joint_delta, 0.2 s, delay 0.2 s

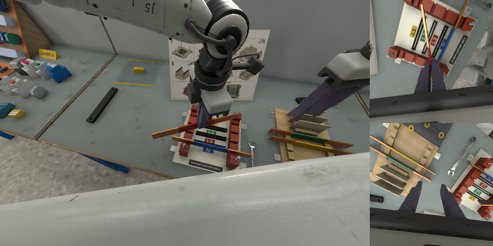R joints 92 90 -72 126 101 -105 38, 311 -390 174, 0 0 -100, 0 100 0, 47. L joints 118 -5 -108 94 -61 70 8, 344 -91 128, 0 0 -100, -99 -14 0, 5. Torso joints 327. Base. Camera 139 -10 473, 52 -7 -85, -14 -99 0

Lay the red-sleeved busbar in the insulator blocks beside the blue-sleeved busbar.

R500498500501500499503500 L391392511404414508249496 B500500500
